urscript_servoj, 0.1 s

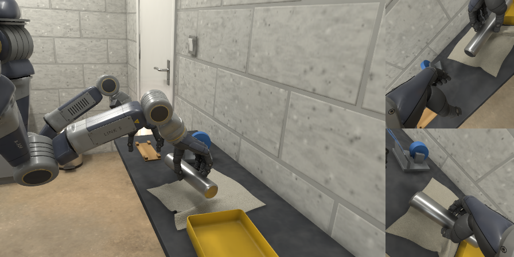R joints -62 39 60 94 -24 -77 -20, 528 -39 90, -1 0 -100, 97 25 -1, 35, tips 16 21 124, 21 71 125, 4 71 125, -12 72 121, -28 70 109. L joints -32 9 36 116 4 -87 -14, 450 182 87, 0 0 -100, -99 17 0, 76, tips 15 -2 125, 21 -92 126, 4 -92 125, -13 -93 122, -27 -92 108. Torso joints 593. Base. Camera 257 -754 483, 34 88 -32, 94 -34 5
servoj([-1.0833, 0.6851, 1.0472, 1.6351, -0.4143, -1.3408, -0.3404]) # right
rq_move(162) # right
set_thumb([0.016, 0.021, 0.124]) # right
set_index([0.021, 0.071, 0.125]) # right
set_middle([0.004, 0.071, 0.125]) # right
set_ring([-0.012, 0.072, 0.121]) # right
set_little([-0.028, 0.070, 0.109]) # right
servoj([-0.5605, 0.1586, 0.6314, 2.0240, 0.0666, -1.5248, -0.2460]) # left
rq_move(54) # left
set_thumb([0.015, -0.002, 0.125]) # left
set_index([0.021, -0.092, 0.126]) # left
set_middle([0.004, -0.092, 0.125]) # left
set_ring([-0.013, -0.093, 0.122]) # left
set_little([-0.027, -0.092, 0.108]) # left
set_torso([0.593])
set_base([0.000, 0.000, 0.0000])

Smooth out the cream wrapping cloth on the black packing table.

servoj([-0.9851, 0.7450, 1.0462, 1.5613, -0.4501, -1.3003, -0.3486]) # right
rq_move(200) # right
set_thumb([0.016, 0.047, 0.117]) # right
set_index([0.020, 0.055, 0.122]) # right
set_middle([0.004, 0.064, 0.123]) # right
set_ring([-0.012, 0.070, 0.121]) # right
set_little([-0.028, 0.069, 0.109]) # right
servoj([-0.6124, 0.1657, 0.5980, 1.9859, -0.0093, -1.4816, -0.1379]) # left
rq_move(30) # left
set_thumb([0.015, 0.004, 0.125]) # left
set_index([0.021, -0.097, 0.126]) # left
set_middle([0.004, -0.097, 0.125]) # left
set_ring([-0.013, -0.098, 0.122]) # left
set_little([-0.028, -0.098, 0.105]) # left
set_torso([0.594])
set_base([0.000, 0.000, 0.0001])
